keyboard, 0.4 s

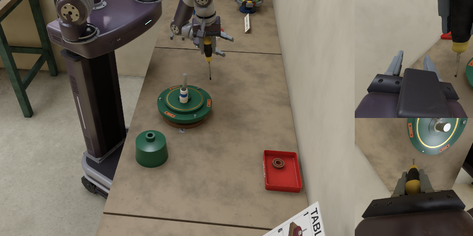R 106 697 1140, 11 98 13, -99 10 6, 30. L 181 730 1214, 79 7 -61, -50 65 -57, 56. Base. Camera 944, -1 67 74, 100 1 0

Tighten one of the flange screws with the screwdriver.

R> a16 r4 k8 q49 x9
